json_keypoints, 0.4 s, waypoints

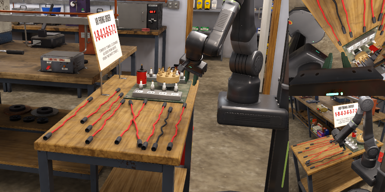R 296 136 170, 9 -54 -84, 90 -32 30, 28. Base. Camera 190 1677 576, 19 -94 -30, -98 -20 2
{"arm": {"points": [284.6, 200.7, 270.3, 274.2, 143.9, 162.3, 317.4, 128.6, 176.9]}, "base": [0.0, 0.0, 0.000]}

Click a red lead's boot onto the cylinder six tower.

{"arm": {"points": [332.6, 117.5, 154.4, 307.5, 33.3, 69.1, 355.7, 32.2, 69.6]}, "base": [-0.2, 0.1, 0.000]}
